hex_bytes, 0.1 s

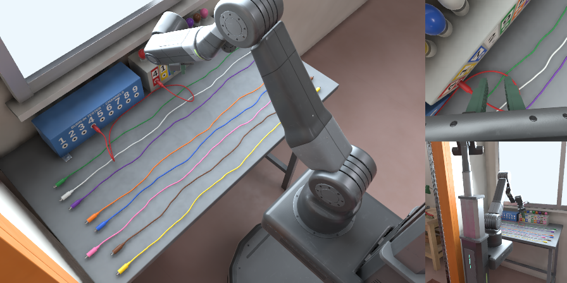R -110 956 886, 0 97 26, 100 0 2, 25. Base. Camera 1847, 0 84 54, 100 0 0

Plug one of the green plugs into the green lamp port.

8D58D98367D87F48A5C6C800800800
